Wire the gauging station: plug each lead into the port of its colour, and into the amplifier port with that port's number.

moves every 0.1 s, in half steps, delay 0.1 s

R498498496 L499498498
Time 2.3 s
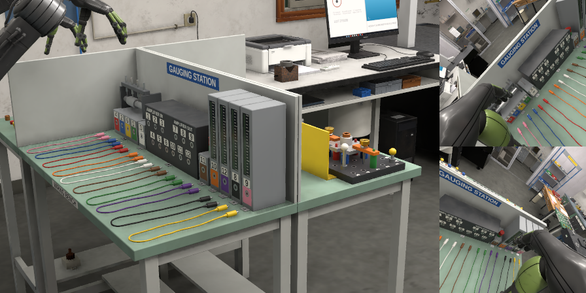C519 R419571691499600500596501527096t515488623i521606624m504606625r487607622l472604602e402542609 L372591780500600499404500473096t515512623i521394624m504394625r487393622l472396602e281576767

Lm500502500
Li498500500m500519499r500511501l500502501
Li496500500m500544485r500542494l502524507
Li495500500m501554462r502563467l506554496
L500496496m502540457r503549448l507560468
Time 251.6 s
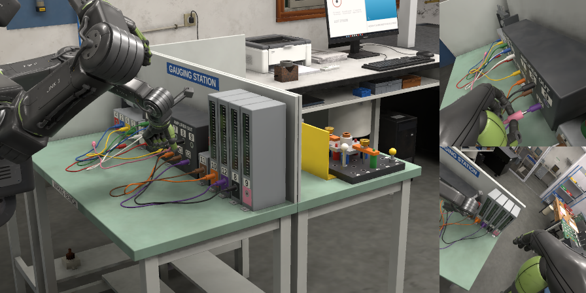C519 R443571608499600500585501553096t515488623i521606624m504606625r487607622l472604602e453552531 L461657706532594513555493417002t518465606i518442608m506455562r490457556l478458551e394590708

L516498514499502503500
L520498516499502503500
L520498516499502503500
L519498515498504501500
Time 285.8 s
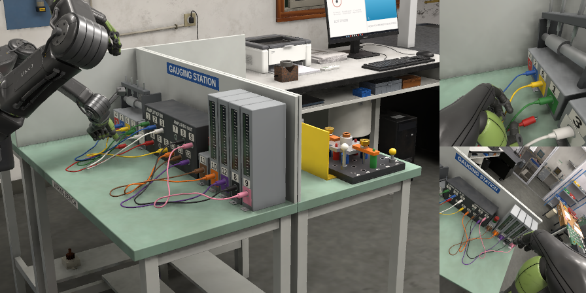C519 R421571642499600500584501554096t515488623i521606624m504606625r487607622l472604602e432552565 L404672787538586534566500425007t517469606i518437608m507457574r490460566l479461559e340593762

hold
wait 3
L501498497
L503496496
hold
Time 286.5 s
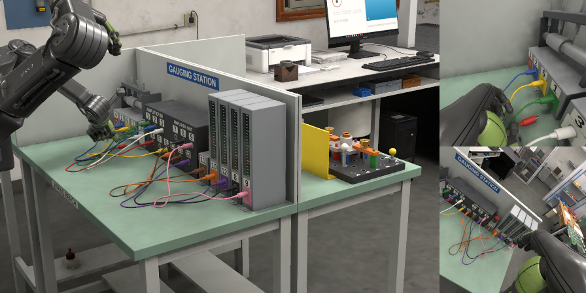C519 R421571642499600500584501554096t515488623i521606624m504606625r487607622l472604602e432552565 L404672787538586534566500425007t517469606i518437608m507457574r490460566l479461559e340593762

hold
hold
L518498504502500504500
L535500511506498506500
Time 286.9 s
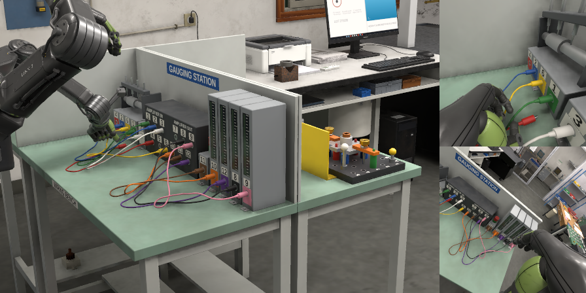C519 R421571641499600500584501554096t515488623i521606624m504606625r487607622l472604602e432552565 L405672786538586534566501425007t517469606i518437608m507457574r490460566l479461559e340593762

L531512511506498506500
L516526509506500506500
L504528512505500504500t501500500
L495526512504500503500
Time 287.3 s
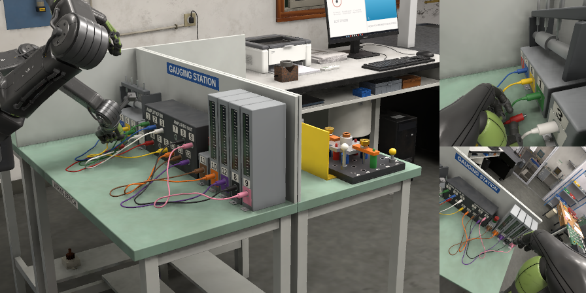C519 R421571641499600500584501554096t515488623i521606624m504606625r487607622l472604602e432552565 L410675789534587537566506425007t517469606i518437608m507457574r490460566l479461559e348596759

L491528509
L492528506
L493518504t499500500
Li499498503
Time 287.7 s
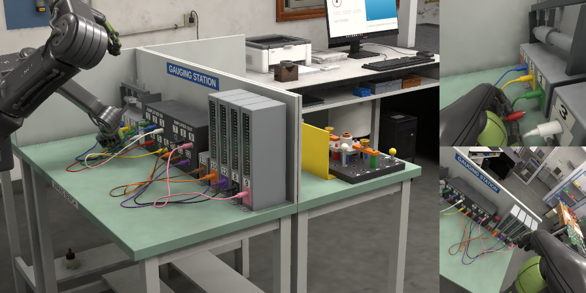C519 R421571641499600500584501554096t515488623i521606624m504606625r487607622l472604602e432552565 L410680791533586539566508425006t518469606i519440605m507457574r490460566l479461559e349599758

Li499497503
Li498496504
hold
Li498496505
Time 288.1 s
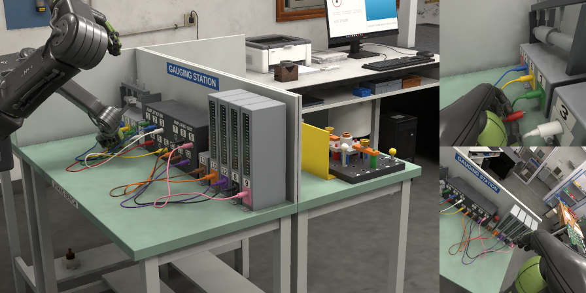C519 R421571641499600500584501554096t515488623i521606624m504606625r487607622l472604602e432552565 L410680791533586539566509425006t518469606i518439605m507457574r490460566l479461559e349599758

Li498496505
L496514497i498496505
L496512497t499502500i498493505
L497504499
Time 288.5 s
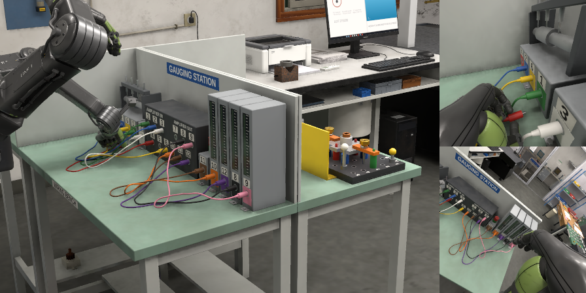C519 R421571641499600500584501554096t515488623i521606624m504606625r487607622l472604602e432552565 L410680791533586539566509425007t518469606i518438607m507457574r490460566l479461559e349599758

L496498502i498493504
L495498507
L492498511
L492504506i499499500
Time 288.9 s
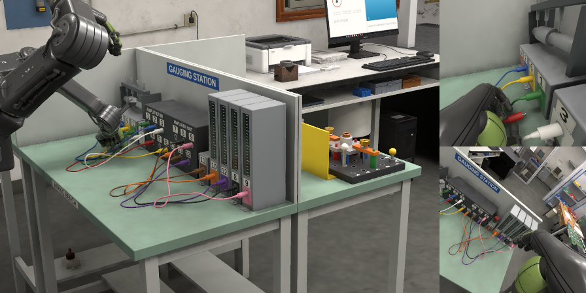C519 R421571642499600500584501554096t515488623i521606624m504606625r487607622l472604602e432552565 L410679792532586538566508425012t517471606i517432611m507457574r490460566l479461559e348599759

L495510503i500500499
L496512500t501500500i500500499
L497512499i500500499
Li500500499
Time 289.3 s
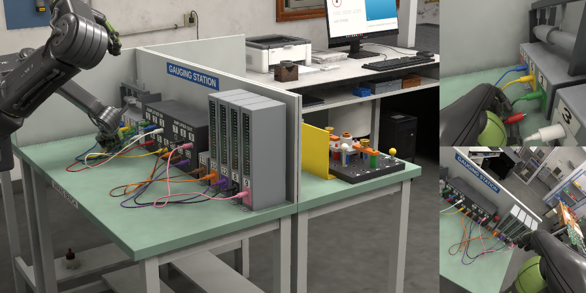C519 R421571641499600500584501554096t515488623i521606624m504606625r487607622l472604602e432552565 L409681792533586539566508425011t517471606i517434609m507457574r490460566l479461559e348600759

L496506500t500499500
Li499500501
hold
L496504500501500502500t499495500i500504501
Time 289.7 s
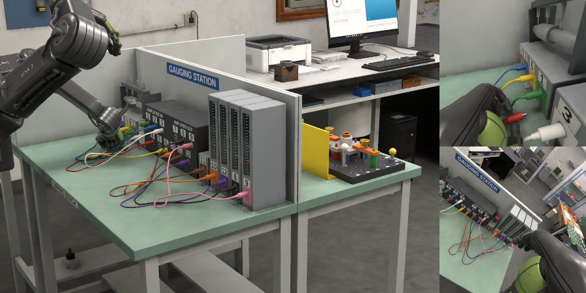C519 R421571641499600500584501554096t515488623i521606624m504606625r487607622l472604602e432552565 L409681792533586539566508425010t518471607i518435608m507457574r490460566l479461559e349600759

L497504499504500507500i500505500
L499504498506498511500i501505500
Lt500498500i500505500
Lt500501500i500501500
